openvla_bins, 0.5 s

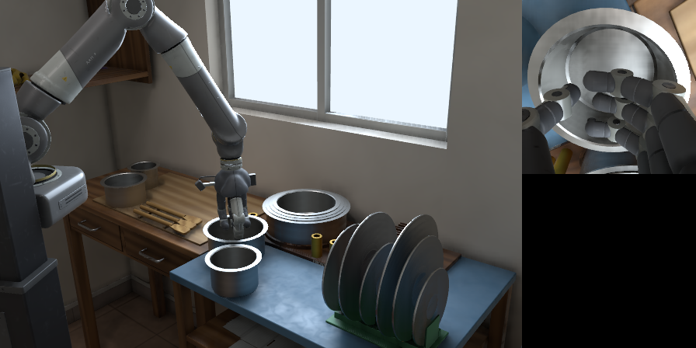R -71 152 1490, 5 96 26, -21 -24 95, 16, tips 0 -48 176, 30 -16 151, 0 -9 162, -30 -16 152. Base. Camera 721, -4 -94 -34

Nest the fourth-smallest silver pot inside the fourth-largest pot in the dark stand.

129 158 139 127 129 129 27 128 128 128 128 128 128 128 128 128 128 128 128 128 128 128
